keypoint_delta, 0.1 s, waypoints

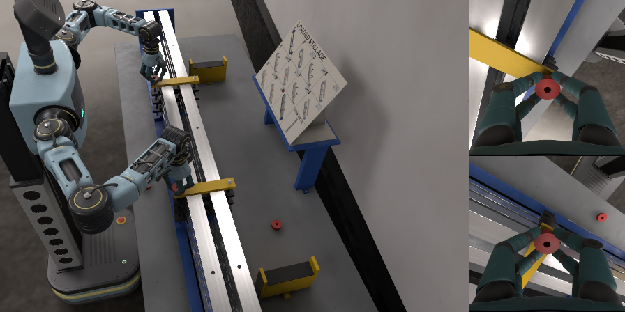R -105 1001 764, 0 100 0, -71 0 71, 16, tips 19 -15 130, 19 16 130, -19 15 131, -19 -14 130. L -263 1001 1342, 0 100 0, -72 0 -69, 12, tips 20 14 130, 19 -14 130, -19 -15 131, -19 18 131. Base. Camera 1265, 6 74 67, 100 -8 0

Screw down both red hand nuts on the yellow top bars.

R498499500471501505530500496t499511496i500483493m500482492r500516493 L499499501503500526496500474t499490496i500517493m500518492r500480492 B500500500
